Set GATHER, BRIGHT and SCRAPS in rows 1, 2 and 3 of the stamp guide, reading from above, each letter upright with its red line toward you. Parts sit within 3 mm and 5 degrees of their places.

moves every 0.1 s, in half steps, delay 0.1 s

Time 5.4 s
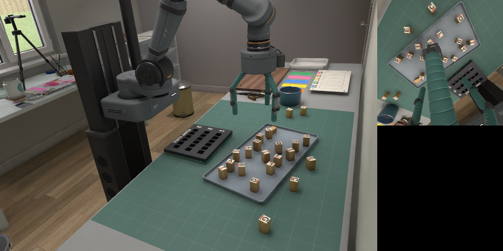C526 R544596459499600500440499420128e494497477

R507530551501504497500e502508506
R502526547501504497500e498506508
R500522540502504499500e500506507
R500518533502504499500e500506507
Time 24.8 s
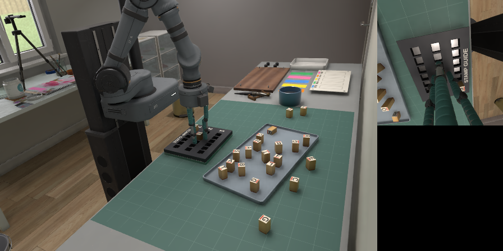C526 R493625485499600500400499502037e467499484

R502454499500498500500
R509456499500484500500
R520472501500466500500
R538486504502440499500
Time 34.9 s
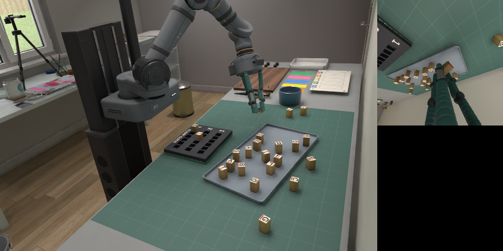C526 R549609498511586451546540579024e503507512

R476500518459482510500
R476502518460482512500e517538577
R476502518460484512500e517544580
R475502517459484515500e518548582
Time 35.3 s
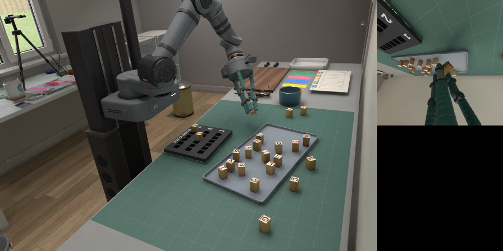C526 R544609502512568428532566568024e507514529

R477502515461486516500
R478504517461488516500
R477502515459488518500
R475502517459490518500
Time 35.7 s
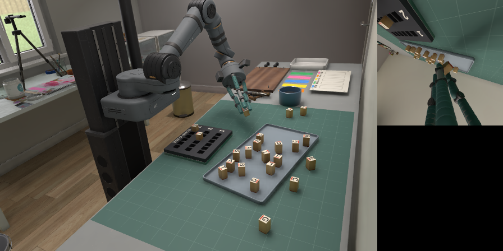C526 R539610505513546412516587547024e510526547

R475508517460492519500
R478532514463494517500
R482556512469496515500
R487562506479498512500
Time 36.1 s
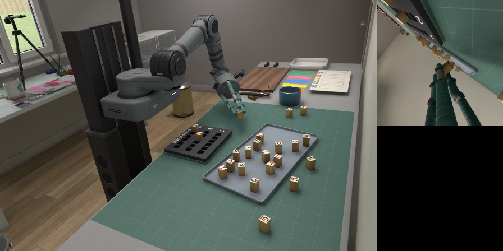C526 R534616509513521403502598521024e514545564

R491554504488498508500
R496538501496498505500
R498524501
R501518502
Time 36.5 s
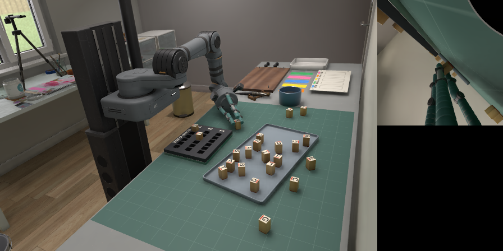C526 R533625509513515402498599515024e514557569

R501514502
R502516499
R502518499
R502518499
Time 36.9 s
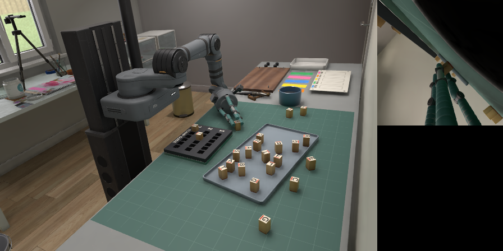C526 R533625510514513402499599513024e515559570

hold
hold
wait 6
R502516496506502501518
hold
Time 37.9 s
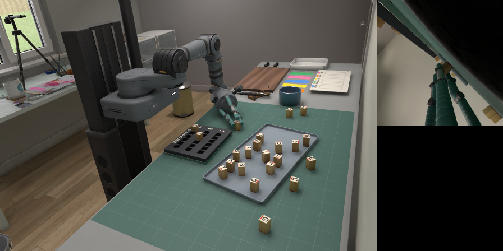C526 R533625510514513402499599513024e515560570

hold
hold
hold
hold
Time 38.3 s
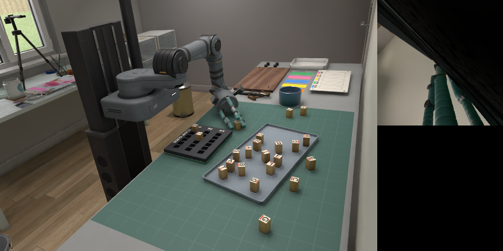C526 R533627509513515402498599515042e515560569

hold
hold
R498476501508500497495
R498452501516502492500
R498436501527504487500
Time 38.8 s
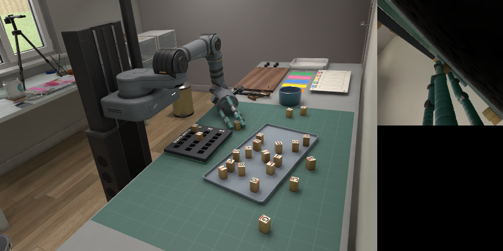C526 R534624509513519403500598519037e514551567

R498436501536508481500e471380431
R501456502539510479500e468396418
R500482500542512480500
R499496503542516480500
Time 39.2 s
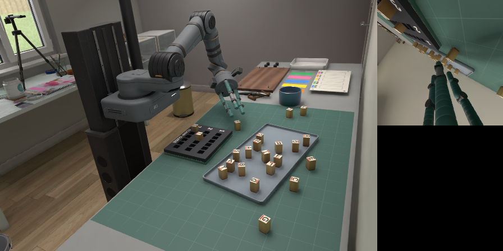C526 R533613510512543411515588545037e507528551

R499500503540518481500
R501500502541518482500
R500498500542518484500
R500498500542520487500
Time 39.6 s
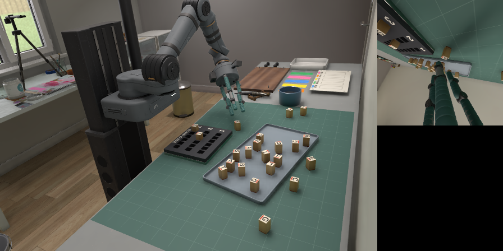C526 R533613510510567427534567566037e502515535

R501498502543522489500
R501500502543524489500
R500500500542526491500
R498500501542526494500
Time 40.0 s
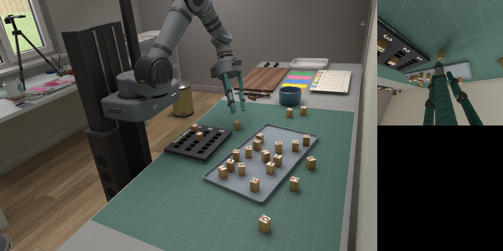C526 R533613510507586450551540576037e496507518

R500500500542528494500
R499500498541528497500
R499498498540528500500
R501498502536526500500
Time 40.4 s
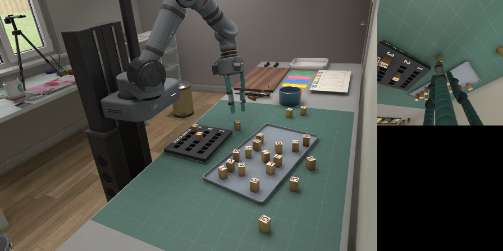C526 R533612511503597478568514572037e492502504

R503502501532522501500
R500520500523516502500
R499536498516510502500
R500534500
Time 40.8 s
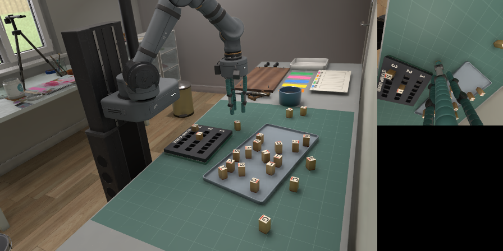C526 R533614511501600497578502563037e491502498

R500522500503502501500
R498510501
R498504501
hold
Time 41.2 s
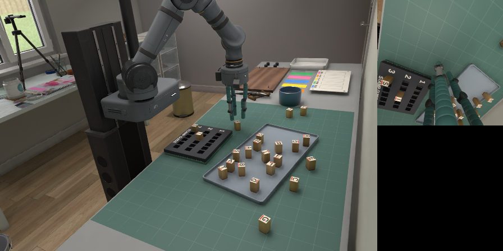C526 R533619511500600500579500561037e493504497

hold
R498514504500498500500e501512504
R496526508
R496530505500498500500
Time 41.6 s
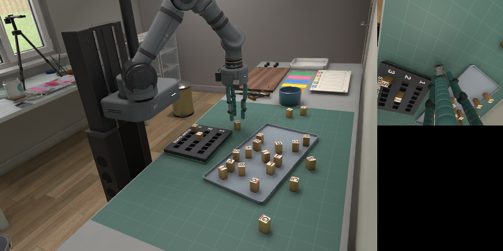C526 R533621511500600500579500562037e494506498

R498530501
R500524500
R500516500500500500477
R500508500
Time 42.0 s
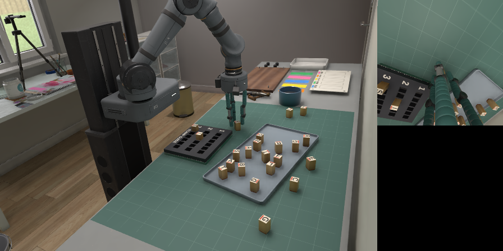C526 R533627512500600500578500562037e497509499

hold
hold
R500500500
hold
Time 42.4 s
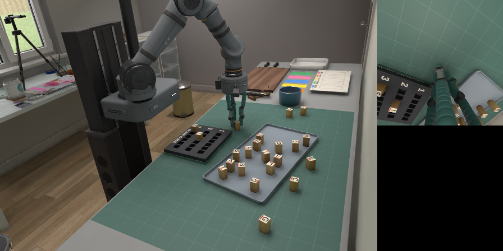C526 R533628512500600500578500562025e497509499

hold
hold
R497496499
R485476491500510500500
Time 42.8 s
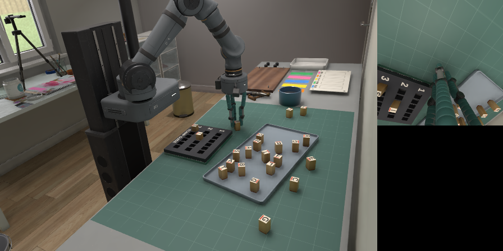C526 R533628512500600500578500562024e496509499

R467454483500520500500
R444438473500534500500
R425436463498546501500
R414450456498554501500
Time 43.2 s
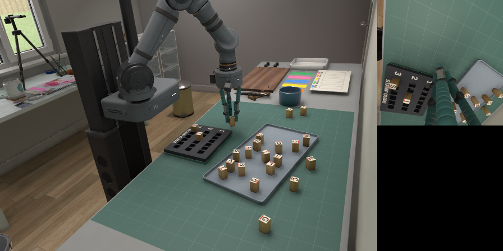C526 R524617507501600500589499546024e482500493

R408470455499556503500
R416488460501552502500
R429502465499544503500
R447524475499532503500
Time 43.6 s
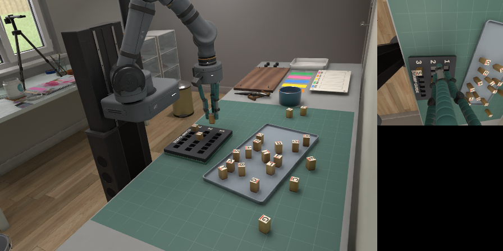C526 R505612498501600500600499508024e465494488

R466540484501520502500
R485538491501510502500
R496524498
R500510500
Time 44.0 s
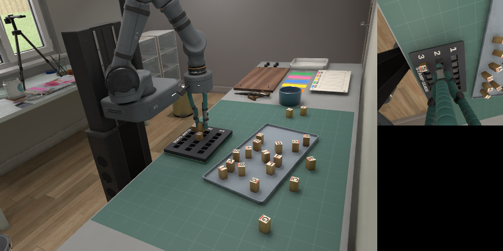C526 R499619495500600500600500495024e468496488

hold
hold
R504504499500504500500
R506508498500506500500
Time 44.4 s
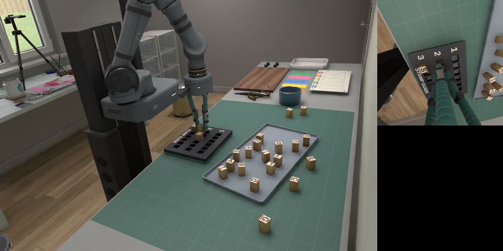C526 R499620495500600500600500494024e468497488

R506508498
R502510499e499510503
R500514500e502508503
R498514501
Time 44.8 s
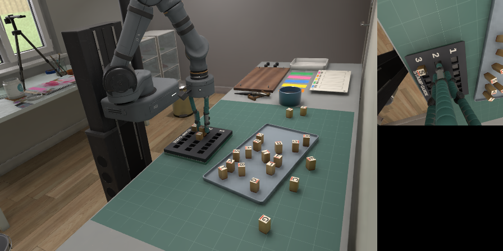C526 R500622495500600500600500492024e470498489

R500516500
R499518498
R499512498
hold
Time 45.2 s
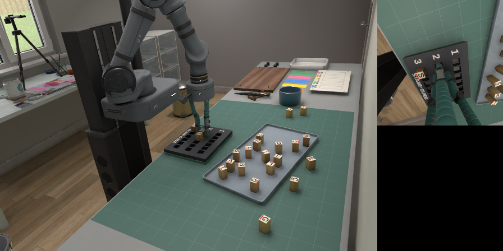C526 R500625495500600500600500492024e472500489

hold
R499500498500500500513
hold
R500500500
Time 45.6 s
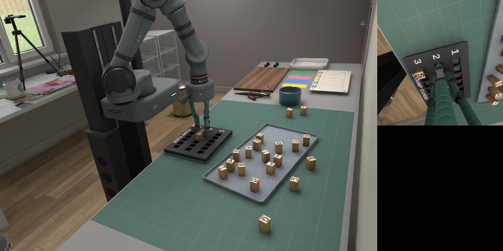C526 R500625495500600500600500492032e472500489

hold
hold
hold
R500476500
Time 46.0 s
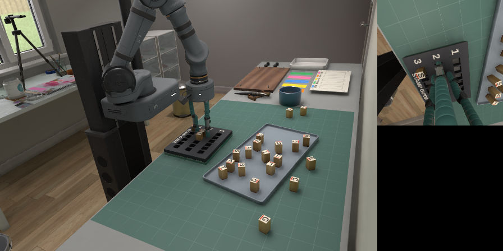C526 R500625495500600500600500492037e472500489

R503456501
R520458506
R542472513500502500500
R575488523
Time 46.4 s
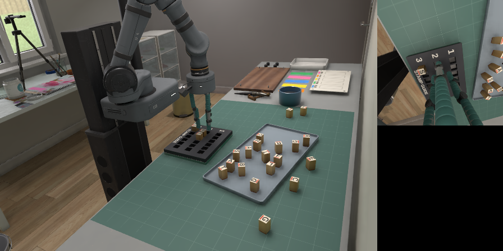C526 R504617496500600500600500492037e469497488

R597498532500504500500
R611502534502504499500
R617500536
R617500536502502496500
